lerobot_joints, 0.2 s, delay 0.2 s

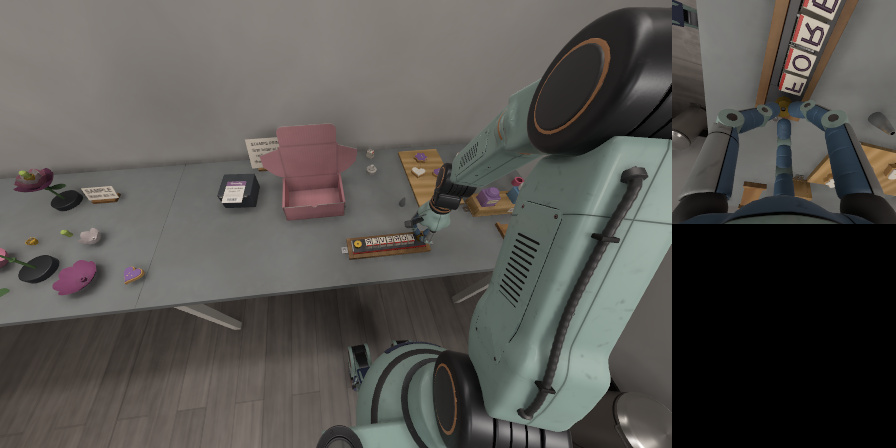R joints 16 25 121 4 27 -8, 382 -116 60, 0 0 -100, 98 -20 0, 13, tips 0 -14 146, 12 7 147, -13 8 147. Torso joints 283. Base. Head -6 57. Camera 41 203 700, 54 -5 -84, -10 -100 0
{"j1.pos": 16.0, "j2.pos": 25.5, "j3.pos": 120.9, "j4.pos": 4.0, "j5.pos": 26.6, "j6.pos": -7.7, "grip.pos": 9, "thumb_x.pos": 0.0, "thumb_y.pos": -14.0, "thumb_z.pos": 146.4, "index_x.pos": 12.3, "index_y.pos": 7.3, "index_z.pos": 146.8, "middle_x.pos": -12.8, "middle_y.pos": 7.5, "middle_z.pos": 146.8, "t1.pos": 282.8, "forward.pos": 0.0, "left.pos": 0.0, "turn_left.pos": 0.0, "pan.pos": -5.6, "tilt.pos": 57.4}

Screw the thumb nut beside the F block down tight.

{"j1.pos": 15.9, "j2.pos": 28.2, "j3.pos": 120.4, "j4.pos": 4.3, "j5.pos": 24.5, "j6.pos": -7.9, "grip.pos": 9, "thumb_x.pos": 0.0, "thumb_y.pos": -13.8, "thumb_z.pos": 146.8, "index_x.pos": 12.4, "index_y.pos": 7.4, "index_z.pos": 146.8, "middle_x.pos": -12.9, "middle_y.pos": 7.3, "middle_z.pos": 146.7, "t1.pos": 282.7, "forward.pos": 0.1, "left.pos": -0.1, "turn_left.pos": 0.0, "pan.pos": -5.6, "tilt.pos": 57.4}
